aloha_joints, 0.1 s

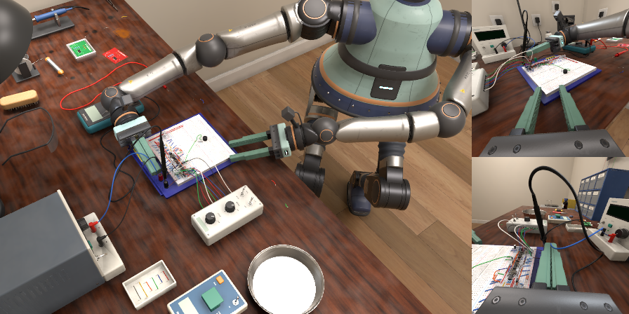R joints 60 65 -55 25 -22 84 -96, 534 -548 50, 73 66 -18, 67 -74 -1, 1. L joints 75 -20 -95 60 -129 11 28, 418 -379 20, 22 -93 -28, -97 -23 0, 36. Torso joints 115. Camera 1093 -276 817, -63 -9 -77, -17 98 2
[1.308, -0.356, -1.654, 1.052, -2.252, 0.195, 0.484, 0.45, 1.047, 1.136, -0.953, 0.435, -0.381, 1.468, -1.682, 0.01, 0.115]

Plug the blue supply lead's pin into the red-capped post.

[1.325, -0.364, -1.693, 1.036, -2.203, 0.202, 0.484, 0.45, 1.033, 1.132, -0.947, 0.437, -0.371, 1.491, -1.693, 0.00, 0.114]
